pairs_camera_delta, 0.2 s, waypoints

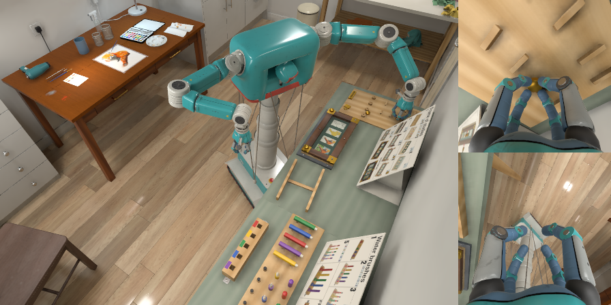R 59 -18 1428, 3 64 76, -57 -62 54, 36, tips 0 -25 123, 24 0 123, 0 25 123, -25 0 123. L 937 -200 1704, 4 64 77, 55 -65 52, 20, tips 0 17 123, 15 0 124, 0 -17 124, -17 0 123. Base. Camera 1246, -4 -64 -77

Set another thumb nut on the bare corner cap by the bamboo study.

R: position x=+0 y=+0 z=+0 rotation rx=+0.0 ry=+0.3 rz=+0.4 grip=+1 thumb thumb_x=+0 thumb_y=+0 thumb_z=+0 index index_x=+0 index_y=+0 index_z=+0 middle middle_x=+0 middle_y=+0 middle_z=+0 ring ring_x=+0 ring_y=+0 ring_z=-1 | L: position x=+1 y=+0 z=+0 rotation rx=+0.5 ry=+0.2 rz=+0.1 grip=-18 thumb thumb_x=+0 thumb_y=-8 thumb_z=-3 index index_x=-8 index_y=+0 index_z=-5 middle middle_x=+0 middle_y=+11 middle_z=-5 ring ring_x=+8 ring_y=+0 ring_z=-5 | base forward=+0 left=+0 turn_left=+0.0
